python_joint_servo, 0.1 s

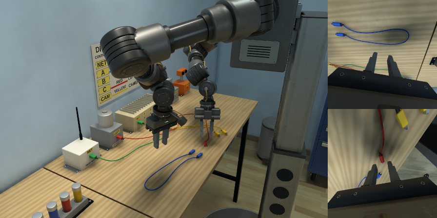R joints 53 4 -112 107 -57 -40 73, 223 32 55, -9 28 -96, -95 -31 0, 30. L joints 78 47 -123 127 -54 -35 133, 342 289 133, 9 -5 -99, 48 88 0, 30. Torso joints 933. Base. Camera 12 1101 681, 33 -84 -42, -93 -36 0
right.servo_j([0.924, 0.073, -1.947, 1.872, -0.988, -0.691, 1.282])
right.gripper.move(0.030)
left.servo_j([1.365, 0.815, -2.146, 2.223, -0.949, -0.606, 2.325])
left.gripper.move(0.030)
torso.move(0.933)
base.move(0.000, 0.000, 0.000)

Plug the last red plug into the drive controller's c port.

right.servo_j([0.887, 0.087, -1.962, 1.810, -0.916, -0.688, 1.178])
left.servo_j([1.366, 0.814, -2.146, 2.223, -0.950, -0.606, 2.326])
